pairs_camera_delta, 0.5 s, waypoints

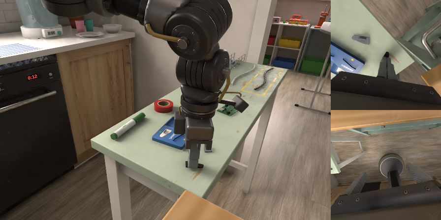R -303 24 72, -2 88 47, -45 41 -79, 110. L 60 110 489, -2 88 47, -4 47 -88, 0. Camera 341, 2 -88 -47

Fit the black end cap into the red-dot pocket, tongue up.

R: position x=+0 y=+0 z=+0 | L: position x=+1 y=-34 z=+4 rotation rx=+0.6 ry=+7.6 rz=+3.7 grip=-1
